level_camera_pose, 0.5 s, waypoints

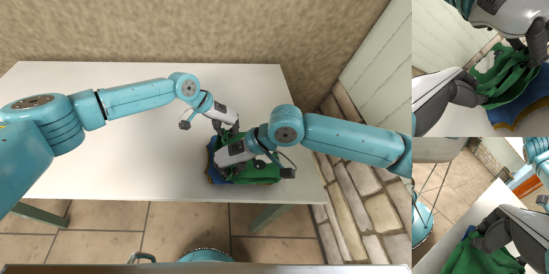R 58 491 226, 0 100 0, -100 0 -1, 3, tips 15 28 124, 21 46 124, 4 47 125. L 61 492 361, 7 100 0, -100 7 -3, 2, tips 17 -44 124, 21 -64 125, 4 -58 126. Base. Head 0 54. Camera 1362, 0 81 58, 100 0 0
R515623306500600500400500499003t500500500i500500500m500500500 L515623340507600500400507497002t500500500i500500500m500500500 B500500500 E500500

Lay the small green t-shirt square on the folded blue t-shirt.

R512625306500600500400500499000t505538484i497480489m501489493 L513625340507600500400507497000t503467481i499520492m501516492
